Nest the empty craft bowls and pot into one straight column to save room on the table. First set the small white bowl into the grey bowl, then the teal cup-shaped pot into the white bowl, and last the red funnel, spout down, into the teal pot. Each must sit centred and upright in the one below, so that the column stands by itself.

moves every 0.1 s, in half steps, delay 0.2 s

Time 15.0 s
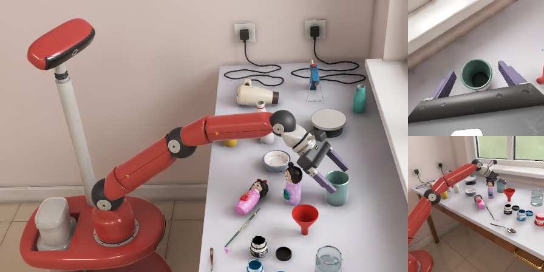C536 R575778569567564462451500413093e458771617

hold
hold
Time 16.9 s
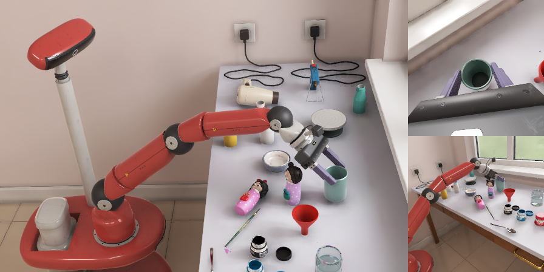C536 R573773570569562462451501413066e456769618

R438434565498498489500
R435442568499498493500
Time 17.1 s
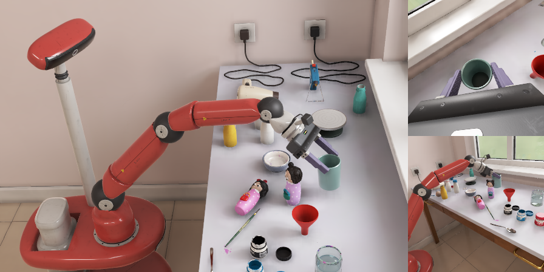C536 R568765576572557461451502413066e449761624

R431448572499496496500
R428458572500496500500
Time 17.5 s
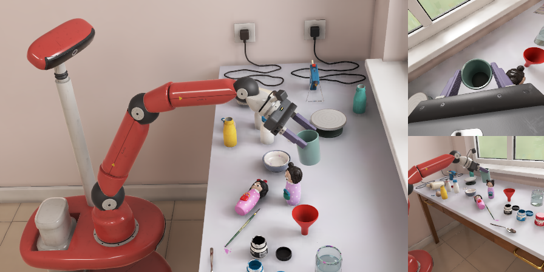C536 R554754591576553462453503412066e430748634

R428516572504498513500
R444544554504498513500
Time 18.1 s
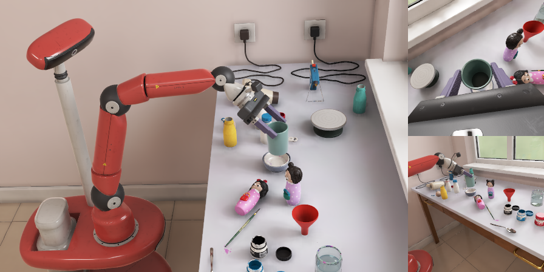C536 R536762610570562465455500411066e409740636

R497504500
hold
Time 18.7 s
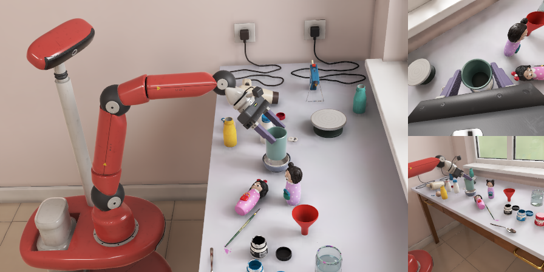C536 R535766611568564465455500411066e409740636

R496526498
R496520498
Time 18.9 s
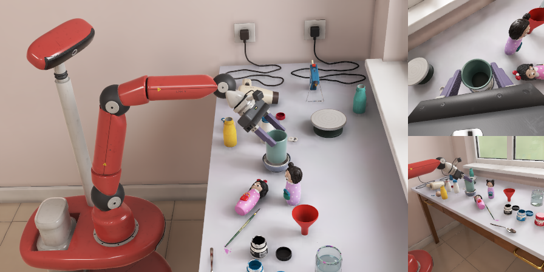C536 R535769611568564465455500411066e409740636

R497510497
R499502499
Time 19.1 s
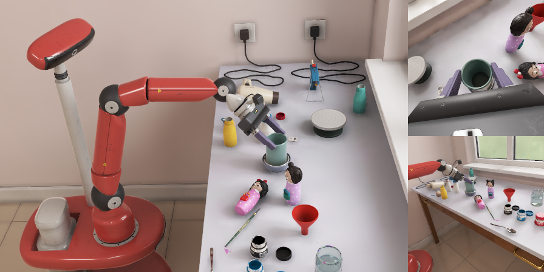C536 R535772611568564465455500411066e408740636

R499500499500500500532
hold
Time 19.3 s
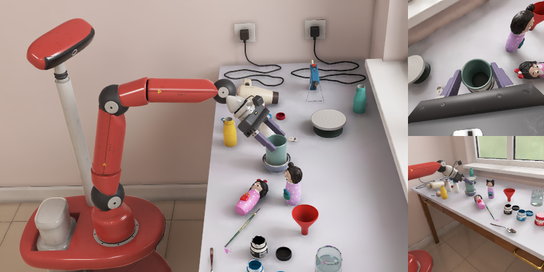C536 R535773611568564465455500411066e408740636

hold
hold
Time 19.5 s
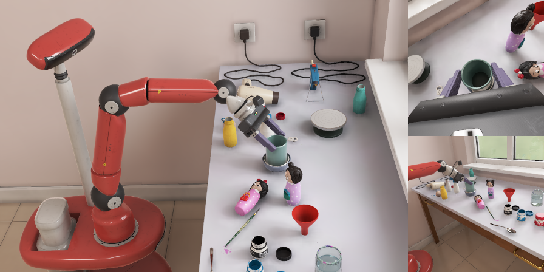C536 R535773611568564465455500411074e408740636

hold
hold
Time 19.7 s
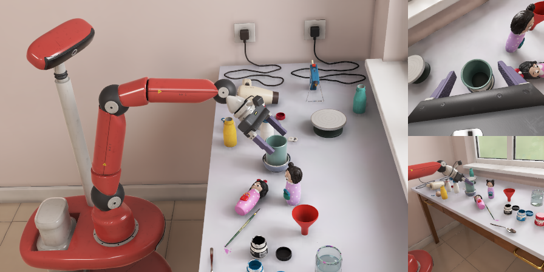C536 R535773611568564465455499411098e408740636

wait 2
R499484490
R502466479500500500503
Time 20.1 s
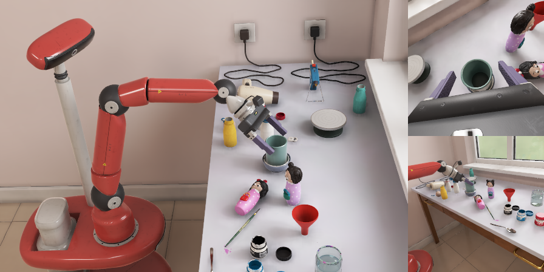C536 R535773611568564465455499411098e408740636

R505452455
R510448431
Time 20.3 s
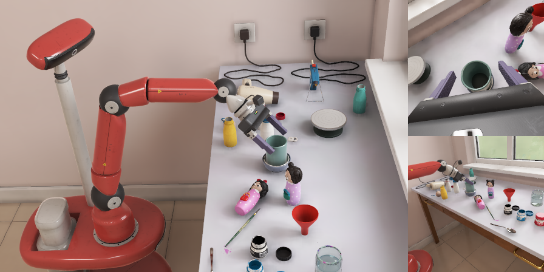C536 R535771610568564465455499411099e408740636

R511450411501502501500e543512496
R514458406
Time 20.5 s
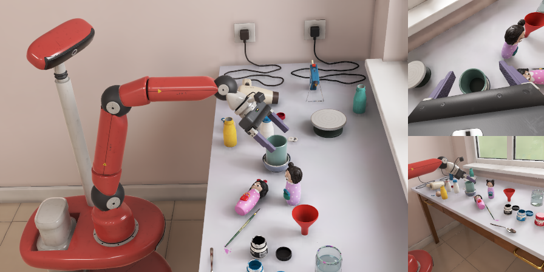C536 R536766604568565465455499411101e410740635

R512466410501502501500
R511474414
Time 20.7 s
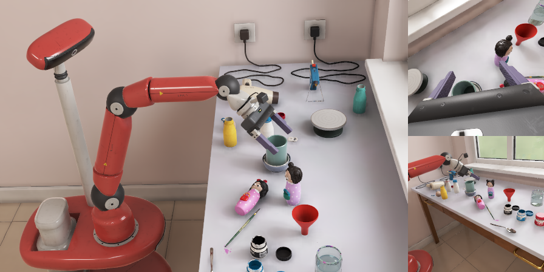C536 R538761595567565465454499411101e414741634

R512482418500502500500e540516455
R513488420500502500500e534516436
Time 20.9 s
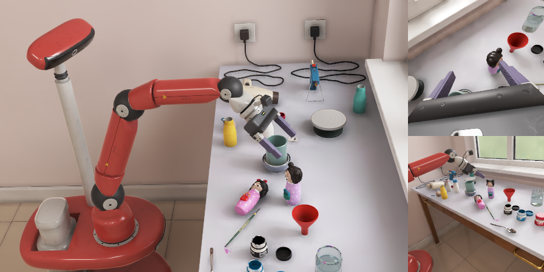C536 R539758585566566465454500411101e420743632

R511492414501504501500e531518425
R511500408e533524418
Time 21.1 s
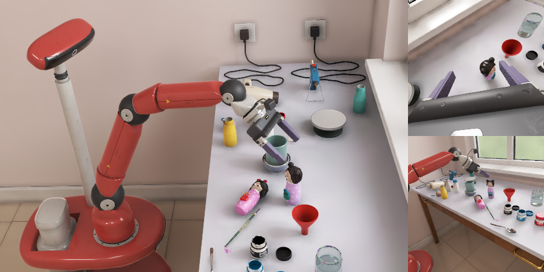C536 R541757577566566465453499412101e424745628

R513508399501502501500e535534411
R513522396501502501500e533540409
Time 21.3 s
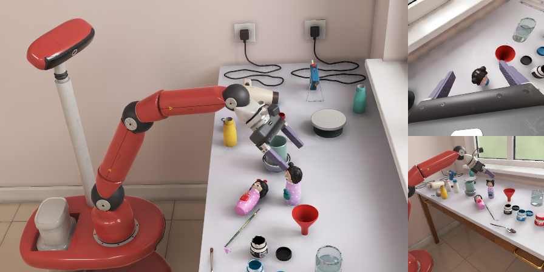C536 R543756568565567464452500412101e427747620

R514534400501504501500e530542415
R511542414e521538429
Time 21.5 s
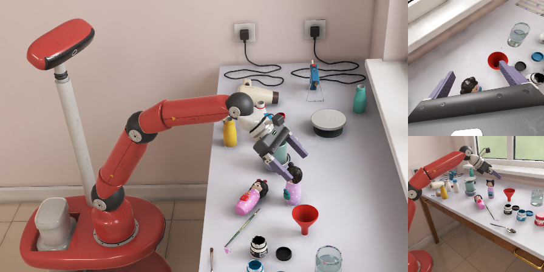C536 R544758557564568464452499412101e431750611

R509544430e512532445
R506538454e507522463
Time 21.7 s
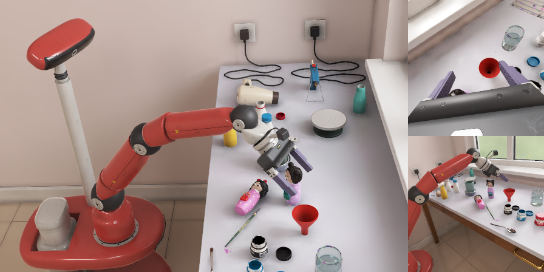C536 R546762546563569464450500413101e434755602

R504528472e504512478
R500514489e500506489
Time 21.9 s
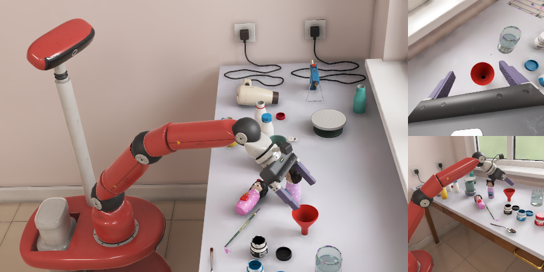C536 R547767539563569464450500413101e436758595

R499504499
hold
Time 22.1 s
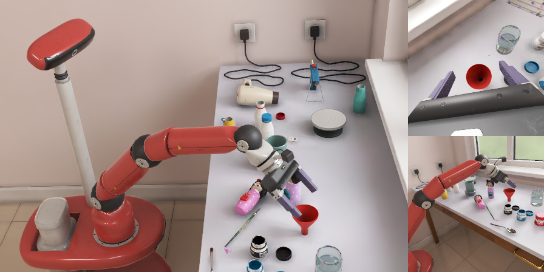C536 R547770536563569464450500413101e436759593

hold
hold
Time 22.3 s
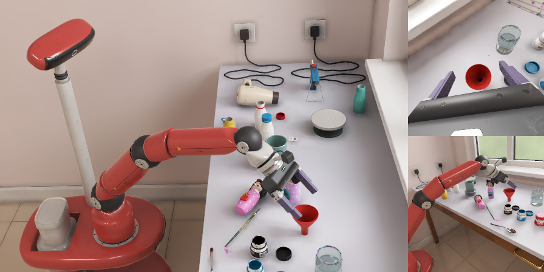C536 R547770536563568464451500413101e435759592

hold
hold
R500498503
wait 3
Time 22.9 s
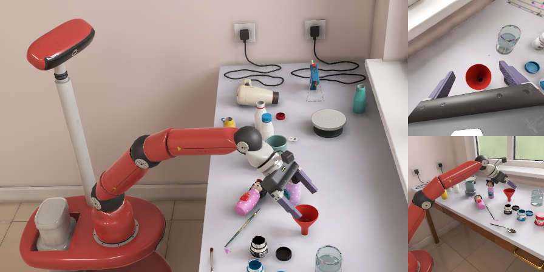C536 R547770537563568464451500413101e436759592

R497512503504500504500
R497528503505500509500
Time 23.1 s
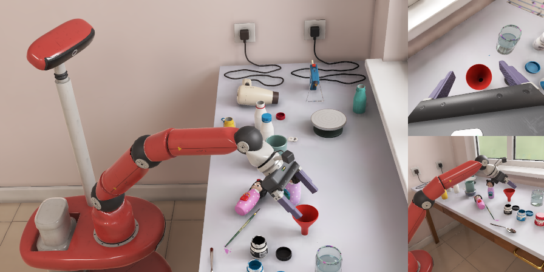C536 R548770537563568464451500413101e436760592

R499540501505500509500
R496542501505500509500
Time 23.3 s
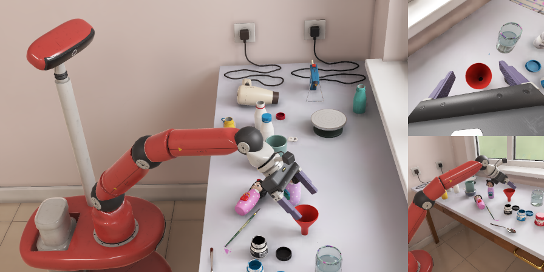C536 R547772537562570465450500413101e436760592

R496530501
R497516500
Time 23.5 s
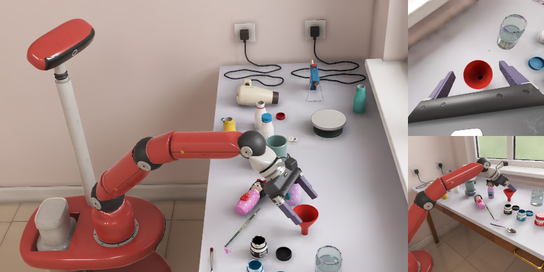C536 R547777537559573466450500413101e437761592

R497504500
hold
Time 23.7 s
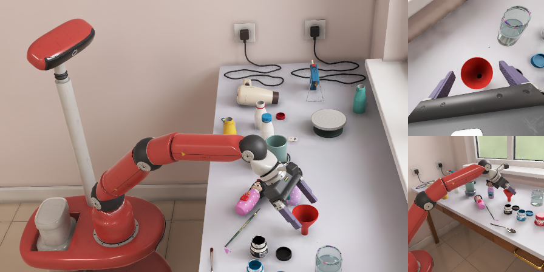C536 R547780537558574467451500413101e437761591

hold
R499496501500500500465
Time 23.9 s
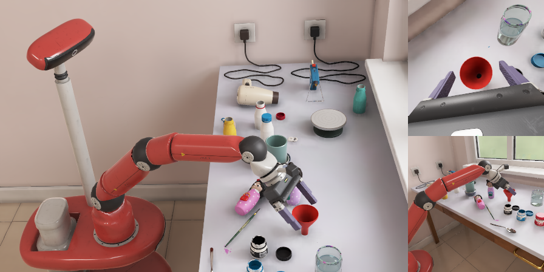C536 R547780537558574467450500413101e437761591

hold
hold
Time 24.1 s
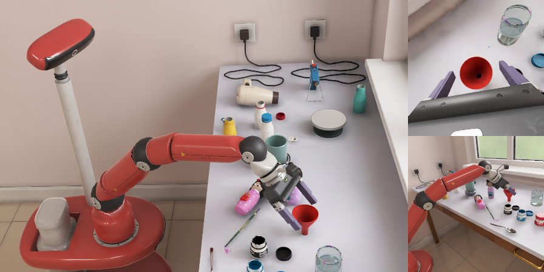C536 R547780537558574467450500413101e437761591

hold
hold
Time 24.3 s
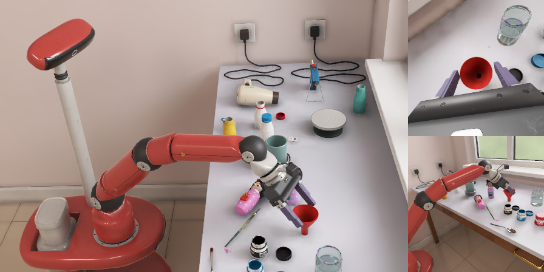C536 R547780537558574467450500413073e437761591

hold
R499498501500500500496
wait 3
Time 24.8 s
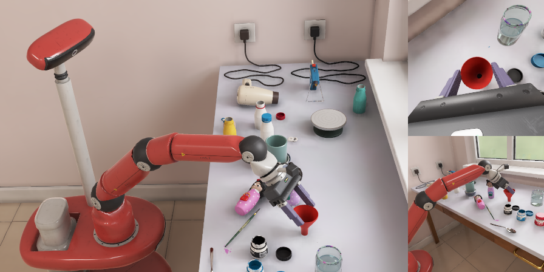C536 R547780537558574467450500413069e437761591

hold
R496482504
R491462508
R479440519
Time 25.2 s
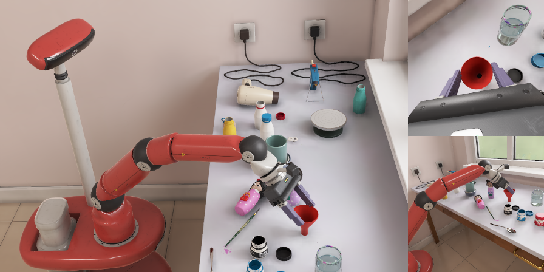C536 R547780537558574467450500413068e437761591

R468428533
R454426551
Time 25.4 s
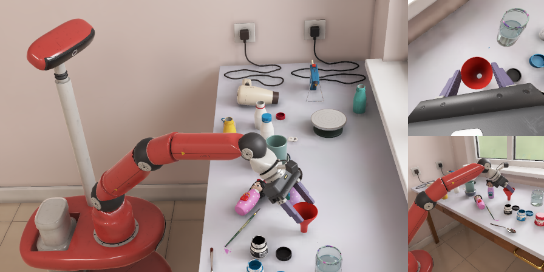C536 R547777537558574467451500413068e437761591

R445434564500498500500
R443444574
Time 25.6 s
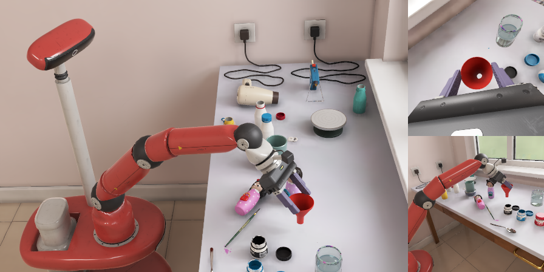C536 R543769540558574467450500413068e436759593

R447452581501498501500
R454462589501498501500
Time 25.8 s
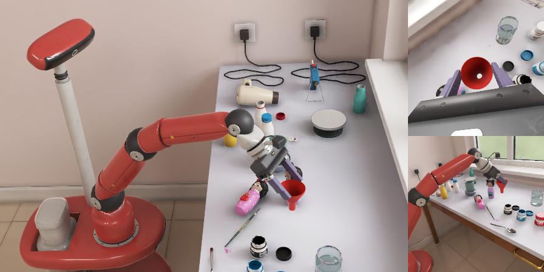C536 R538762547558574467451500413068e430754598

R461468593500496500500
R471472598
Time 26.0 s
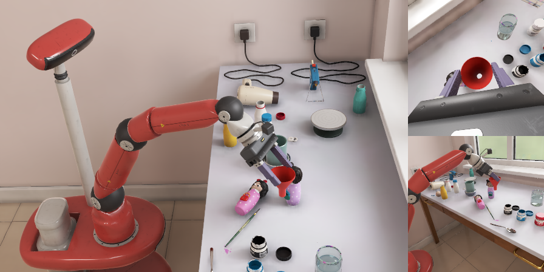C536 R532757555559574468451500413068e423748603

R482478601501498501500
R494484603500498503500
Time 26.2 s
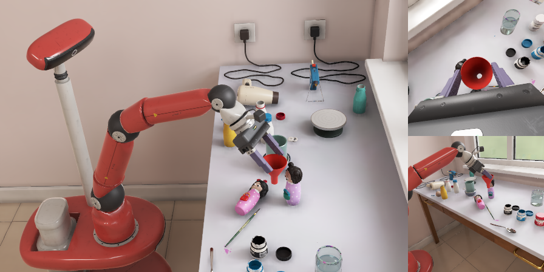C536 R528754565559574468453500412068e417745609

R504488602499496501500
R516490603
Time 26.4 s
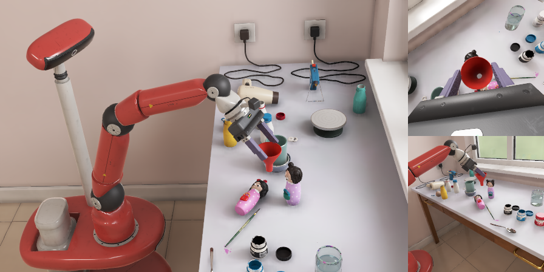C536 R526751576559574469453500412068e414742614

R523494599501498499500
R530500589
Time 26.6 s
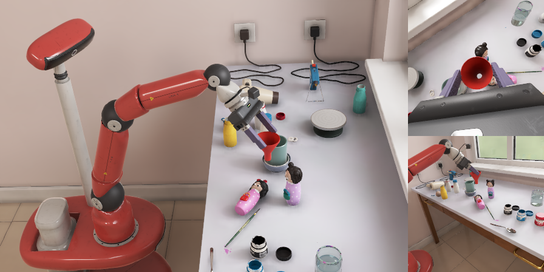C536 R526750587559575469454499411068e413742617

R530502573
R525504553
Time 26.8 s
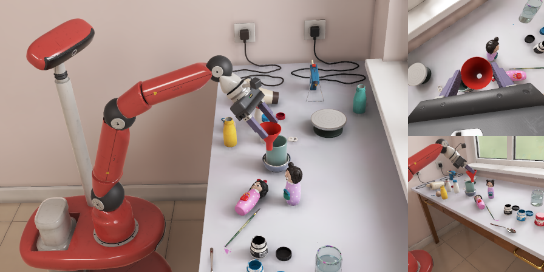C536 R529750598559575469455499411068e415742619

R514502533
R506500516
